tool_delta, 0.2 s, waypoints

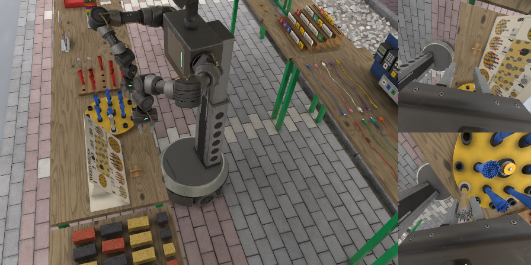R -329 1385 1467, 0 100 0, -100 0 -1, 26. L -194 1220 1063, 0 100 0, -97 0 -25, 42. Base. Camera 2343, 3 75 66, 100 -4 0

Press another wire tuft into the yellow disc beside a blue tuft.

R499500509500500500487 L500500500
